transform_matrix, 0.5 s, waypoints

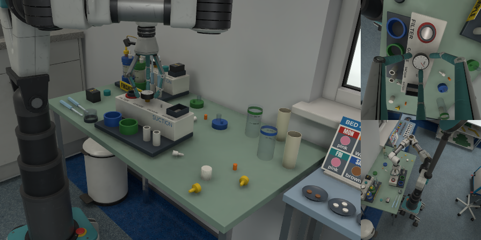R 373 -91 929, 0 0 -100, 100 -9 0, 56, tips 0 -35 200, 29 18 199, -30 17 200. Base. Camera -241 -1096 1394, 55 72 -44, 80 -59 3
matrix: 0.088 0.996 -0.001 0.373 0.996 -0.088 -0.002 -0.091 -0.002 -0.001 -1.000 0.929; gripper: 0.056; thumb: 0.000 -0.035 0.200; index: 0.029 0.018 0.199; middle: -0.030 0.017 0.200
base: 0.000 0.000 0.000

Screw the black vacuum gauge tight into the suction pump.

matrix: -0.883 0.470 0.000 0.374 0.470 0.883 0.002 -0.092 0.001 0.001 -1.000 0.929; index: 0.029 0.017 0.199
